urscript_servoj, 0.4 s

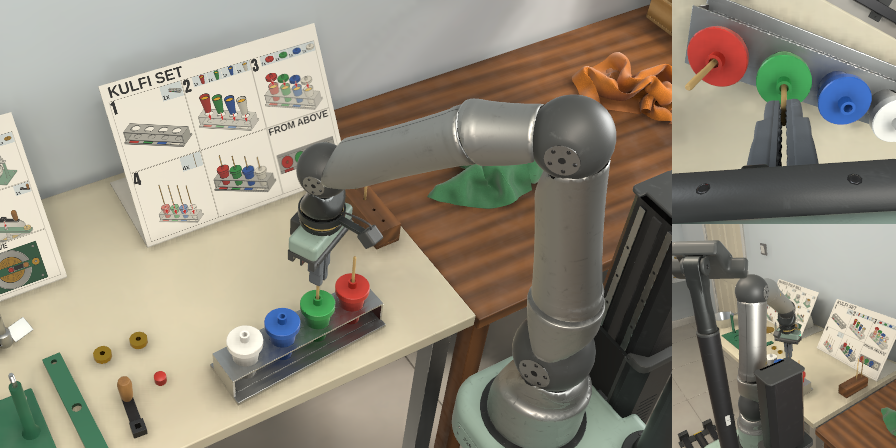R joints 69 3 15 123 -1 53 7, 259 -302 162, 1 -1 -100, 87 50 0, 4. Torso joints 457. Base. Camera 759 550 1299, -37 -59 -72, -87 49 4
servoj([1.2009, 0.0506, 0.2643, 2.1458, -0.0166, 0.9337, 0.1218])
rq_move(246)
set_torso([0.457])
set_base([0.000, 0.000, 0.0000])

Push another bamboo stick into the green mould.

servoj([1.1981, 0.0592, 0.2628, 2.1561, -0.0201, 0.9144, 0.1250])
rq_move(255)
